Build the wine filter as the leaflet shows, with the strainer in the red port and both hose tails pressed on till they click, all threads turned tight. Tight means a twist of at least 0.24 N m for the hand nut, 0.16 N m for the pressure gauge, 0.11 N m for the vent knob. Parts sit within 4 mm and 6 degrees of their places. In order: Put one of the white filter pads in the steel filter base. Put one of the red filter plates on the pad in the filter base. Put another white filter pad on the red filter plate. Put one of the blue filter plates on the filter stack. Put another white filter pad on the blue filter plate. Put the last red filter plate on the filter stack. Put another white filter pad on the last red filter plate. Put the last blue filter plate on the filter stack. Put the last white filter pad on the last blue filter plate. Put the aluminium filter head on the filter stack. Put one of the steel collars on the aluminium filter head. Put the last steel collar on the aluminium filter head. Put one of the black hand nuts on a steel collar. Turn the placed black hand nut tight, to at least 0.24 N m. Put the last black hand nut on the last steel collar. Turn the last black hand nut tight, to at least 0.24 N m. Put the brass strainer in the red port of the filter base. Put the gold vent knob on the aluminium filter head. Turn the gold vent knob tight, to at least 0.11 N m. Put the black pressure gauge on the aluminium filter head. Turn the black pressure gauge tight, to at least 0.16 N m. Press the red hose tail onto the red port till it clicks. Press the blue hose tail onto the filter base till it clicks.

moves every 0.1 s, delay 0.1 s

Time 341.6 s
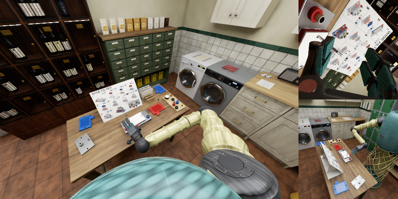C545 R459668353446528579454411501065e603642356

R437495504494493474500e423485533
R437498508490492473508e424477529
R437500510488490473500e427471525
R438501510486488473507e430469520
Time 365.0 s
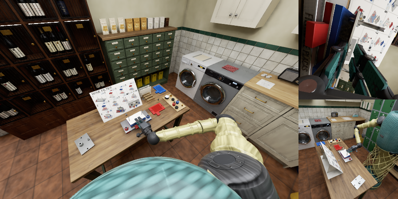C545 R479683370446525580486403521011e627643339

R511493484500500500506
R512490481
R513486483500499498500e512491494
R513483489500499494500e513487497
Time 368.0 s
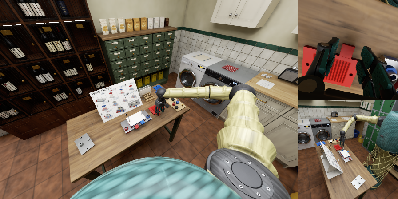C545 R528689400500600501417500445047e633595355

R499515500
R499519500
R500520499
R500517499
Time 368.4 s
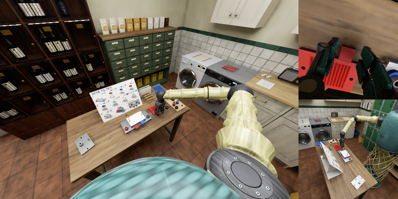C545 R528695400500600500416500445047e632597356

R500511500500500500500
R499505500
R499501499
hold
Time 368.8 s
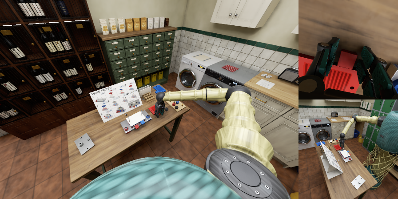C545 R528700400500600500416500445047e630598357

R500499499500500500477
hold
hold
R499500500
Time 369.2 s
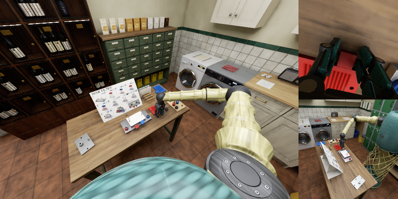C545 R528700400500600500416500445033e630598357

hold
hold
R499497499
R499493499500500500490
R499486499
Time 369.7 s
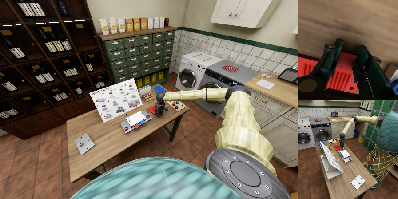C545 R528700400500600500416500445031e630598357

R498479498e505496497
R494470495
R490462492
R484454488
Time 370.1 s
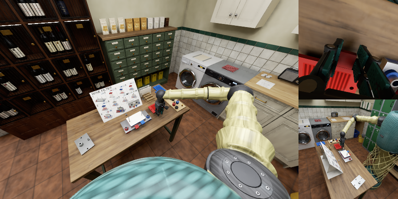C545 R526692399500600500416500445031e632596356

R480450484e497487504
R476449481e494490506
R474451479500499500500
R470458477
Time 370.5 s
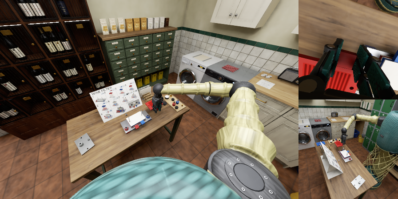C545 R519672393500600500416500445031e631590357

R466469473
R460482468500499500500e472499519
R455493465e464504522
R454502463500499500500e458507523
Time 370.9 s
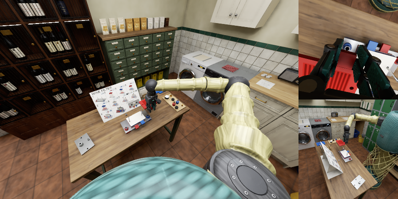C545 R505658381500600501417500444031e623587364

R455506464e457511521
R459510467
R465511472
R475509479
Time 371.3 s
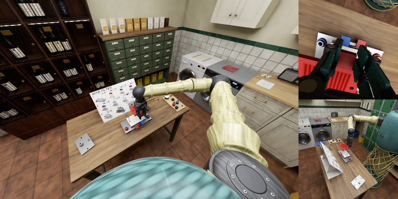C545 R486661366501600501418501443031e605591373

R484505487
R492503493
R497501497
hold
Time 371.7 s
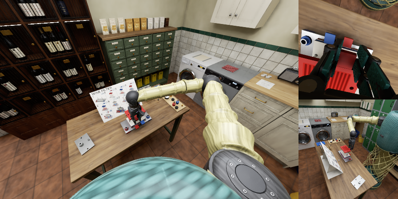C545 R478664360500600501418500443031e596593376

hold
R500500500
R499502500
R499504500e499505500
R500506499e500507499
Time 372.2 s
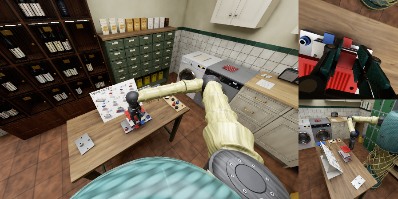C545 R478665360500600500418500443031e596593376

R500507499
R500506500
R500506499
hold
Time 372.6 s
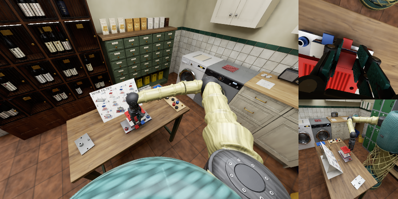C545 R478667360500600500418500443031e596595376

R499501500
hold
hold
hold
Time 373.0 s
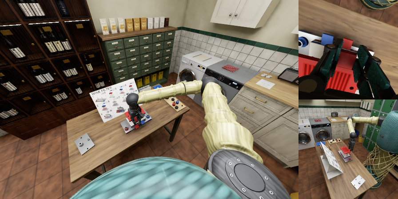C545 R478668360500600500418500443031e596596376

R500503500
R500508500
R500516499
R500522499
R500526500e499514498
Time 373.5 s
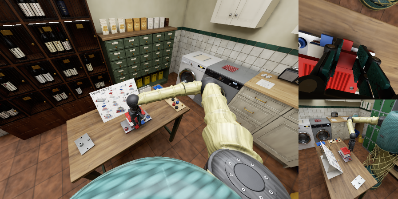C545 R478672360500600500418500443031e595597376

R500525500e499516497
R499520499
R499513500
R500507500
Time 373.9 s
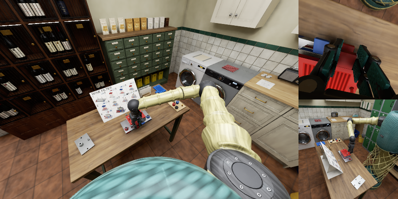C545 R478683360500600500418500443031e595603375

R500502500
hold
hold
R499500499501500500505
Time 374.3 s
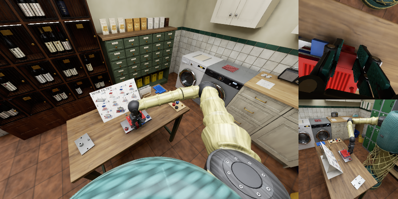C545 R478685360500600500418500443031e595604375

hold
R500499500500500500510
R500497500500500500507
R500492500500500500512
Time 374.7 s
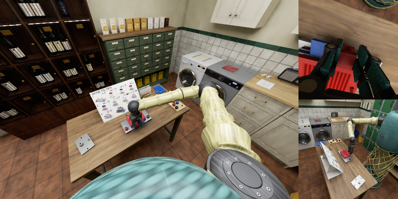C545 R478685360500600500418500443031e595604375

R500485499
R502477503500502500500
R506471508500506500500e510487499
R512466516500512500495e517486496
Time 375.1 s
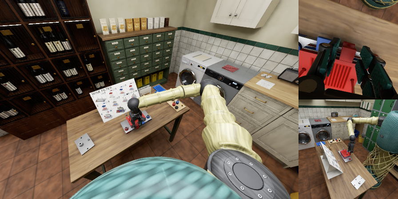C545 R479677361500600501416500445043e596600375

R519465525500518500500e523484493
R523465534500524500489e526483491
R524468541500529500500
R522475547499533499496
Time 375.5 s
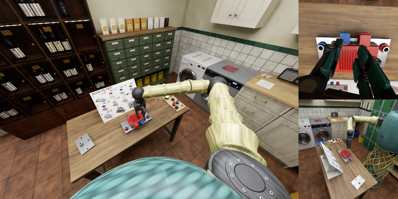C545 R487663373500600501404500472032e605594373

R518483553500537499500
R513490557500541500497e505496498
R510496561500543500500e498501501
R508499562500543500494e494502503
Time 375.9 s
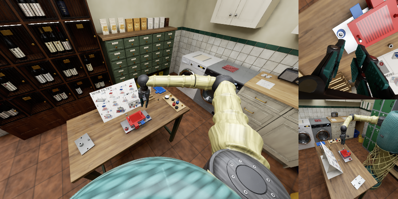C545 R494656396500600500404500529024e611589370

R506500563501541500500e489502505
R504503562501536499500e484504507
R502506561501528499500
R498510561502518500500
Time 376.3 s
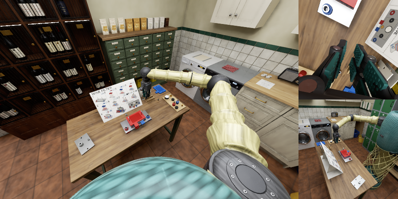C545 R497657423501600499435501576018e606590373

R495513561502508500500
R493515561e464508512
R492515560502500500500e460510512
R492515557
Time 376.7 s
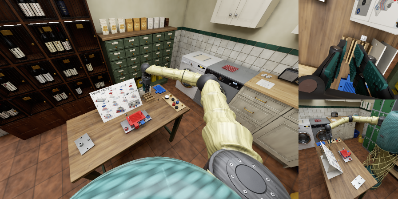C545 R495662450501600499445501584018e593592378

R493513552
R494511541
R495507528
R496504517
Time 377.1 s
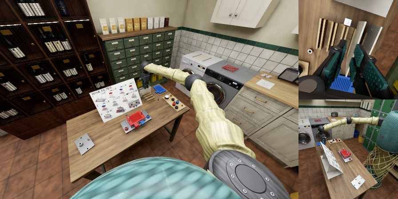C545 R493667470500600499446501584018e575594382

R498502508
hold
hold
hold
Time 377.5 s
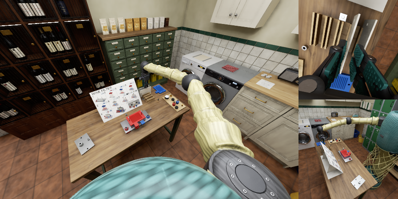C545 R493668473501600500445500584018e570595383

hold
R499503500
R499507500
R499514499
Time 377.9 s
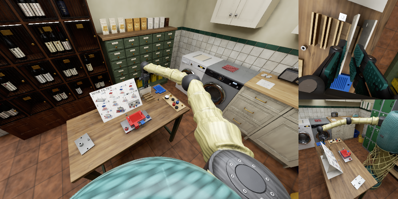C545 R493669474501600501445500583018e570595383

R499519499
R499519499
R499516499
R500510499
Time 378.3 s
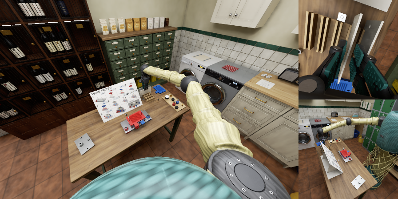C545 R492676473501600501445500583018e568598382

R500505500
R500501500500500500500
hold
hold
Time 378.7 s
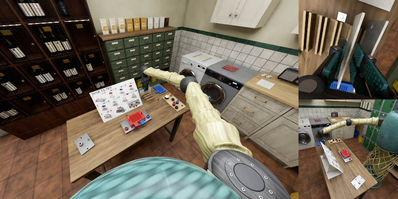C545 R493679473501600500445500583018e568599382

R500499499500500500482
hold
hold
R499499500
hold
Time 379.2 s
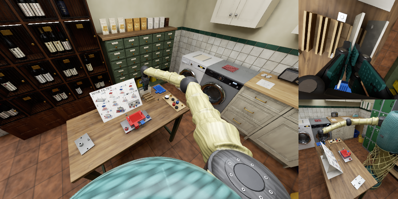C545 R493679473501600500445500583003e568599382

hold
hold
R500496500
R500492500
R500486499
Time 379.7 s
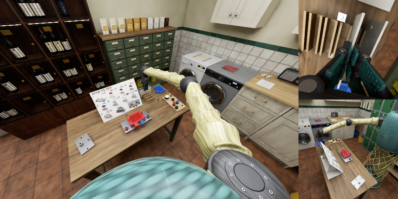C545 R493678473501600500445500583003e568599382

R499481499e503495501
R500474499
R499470499
R499462499
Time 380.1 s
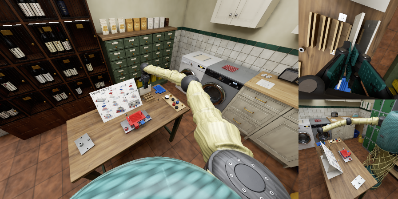C545 R493670473501600501445500583003e570596382

R499455500
R500447500
R500441499e504475501
R500438499e502474501
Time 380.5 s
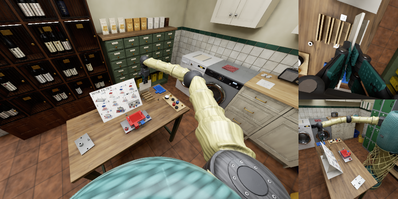C545 R493652473501600501445500583003e572587383

R499438499e497474502
R498438499
R497440497
R494448490502500501500
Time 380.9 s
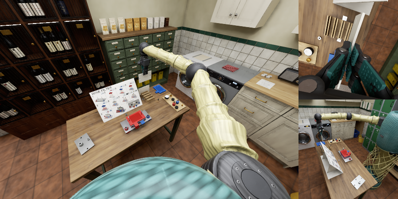C545 R493625473500600501445500583003e572575383

R489458481504500502500
R482473469507500504500
R475486458509499506500e530503494
R471495451510499508500
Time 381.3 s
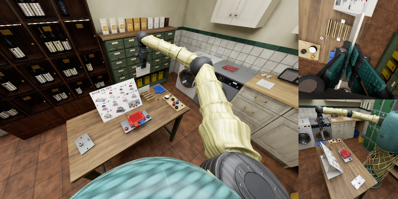C545 R488607466498600507445493583003e578567382

R469499448510499509500
R468501446510499509500
R469503446511499509500e521509494
R475510448512500509500e520512494
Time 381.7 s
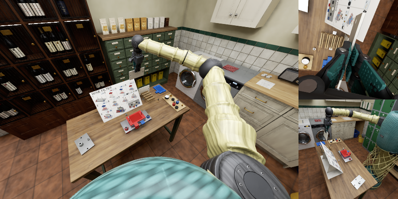C545 R475606444486596524446473580003e590570379

R483518451513500510500
R493528453514499511500e531521489
R502536456515499511500
R507542458516499511500e537533483
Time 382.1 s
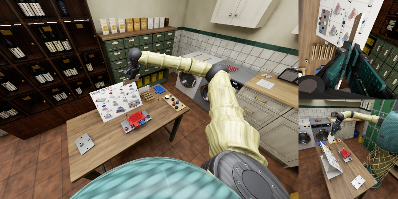C545 R468612423473587542451450571003e601576376

R508544458516499512500e533535482
R508546458516500512500e531539481
R509545458517500512500e525540481
R509542459517500511500e522540481
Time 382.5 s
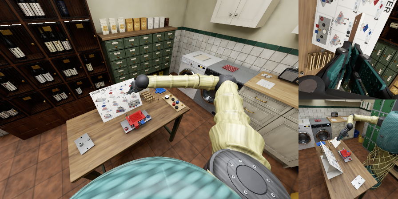C545 R471631405460569561461427556003e614590369

R509542461516499511500e519544479
R508541462516499511500e515545479
R508541462516500510500e511546479
R508538464515500510500e508544479
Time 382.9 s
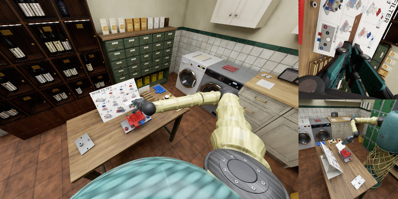C545 R475648388450545574474411537003e622608360

R507536466514500510500e506541479
R506530472511500508500e503533483
R504522481508500505500e501523488
R502514489505500502500
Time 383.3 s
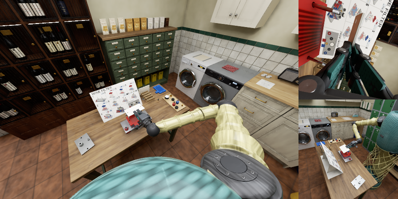C545 R478662374445522580487403518003e625625352

R501507495
hold
R500501500500500500500
hold
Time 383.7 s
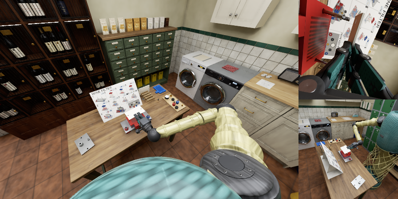C545 R479666371444518581489402514003e625628350

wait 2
R500501500
R500502500501500501500
R500505500
R500507500
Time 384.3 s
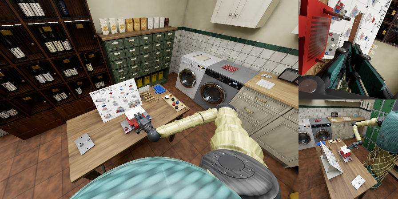C545 R479666371444517581490401514003e625628350

R499507500
R499507499
R500505499
R500503500
